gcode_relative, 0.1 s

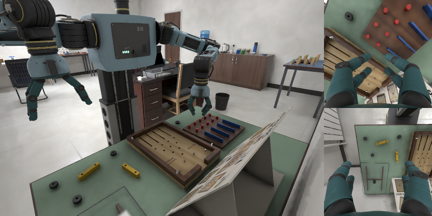R 303 -370 1089, 0 1 -100, 0 100 1, 112, tips 19 -66 131, 19 66 131, -19 66 131, -19 -66 131. L 389 155 923, 0 0 -100, 79 61 0, 29, tips 19 23 130, 19 -23 130, -19 -23 130, -19 23 130. Base. Camera 786 -434 1256, -68 61 -41, 67 74 -2

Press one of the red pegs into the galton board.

T1 G91 G1 X-1.6 Y-7.0 Z-2.7
T2 G91 G1 X0.5 Y0.0 Z-12.4 A0.0 B0.0 C0.0 S34.9
